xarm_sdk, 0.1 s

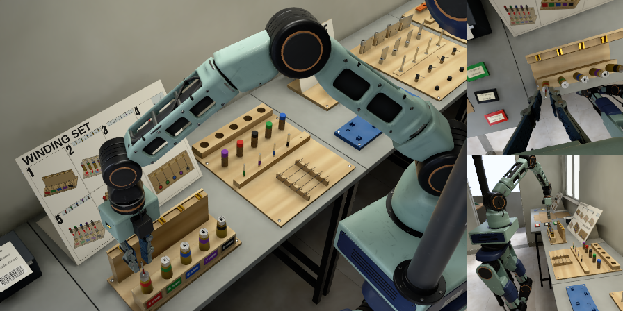R 304 508 162, 0 0 -100, 18 -98 0, 20. Base. Camera -303 677 1049, 60 -39 -70, -54 -84 1
arm.set_servo_cartesian([304.1, 507.7, 161.8, -179.7, -0.1, 10.4])
arm.set_gripper_position(123)
base.move(0.0, 0.0, 0.0)

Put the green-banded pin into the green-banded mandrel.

arm.set_servo_cartesian([304.2, 507.7, 162.1, -179.7, -0.1, 10.3])
base.move(-0.1, 0.1, 0.0)
